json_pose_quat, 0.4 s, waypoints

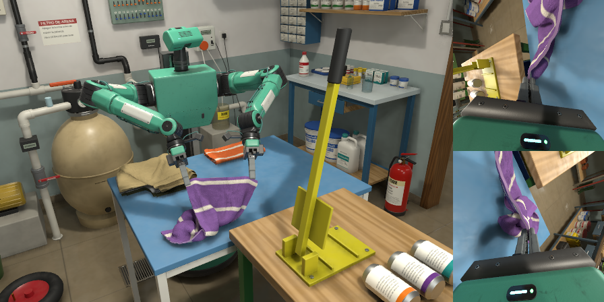R 808 -169 973, 65 6 -76, 76 -18 63, 4. L 859 57 974, 60 -22 -77, -75 18 -63, 3. Base. Camera 1920 -369 1586, -87 28 -41, 32 95 -5
{"right": {"position": [0.808, -0.169, 0.973], "rotation": [0.200, 0.712, 0.610, 0.283], "gripper": 0.004}, "left": {"position": [0.859, 0.057, 0.974], "rotation": [0.182, -0.573, 0.746, -0.286], "gripper": 0.003}, "base": [0.000, 0.000, 0.000]}

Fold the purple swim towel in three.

{"right": {"position": [0.805, -0.147, 1.013], "rotation": [0.153, 0.708, 0.642, 0.253], "gripper": 0.006}, "left": {"position": [0.837, 0.085, 1.014], "rotation": [0.163, -0.615, 0.736, -0.232], "gripper": 0.000}, "base": [0.000, 0.000, -0.001]}
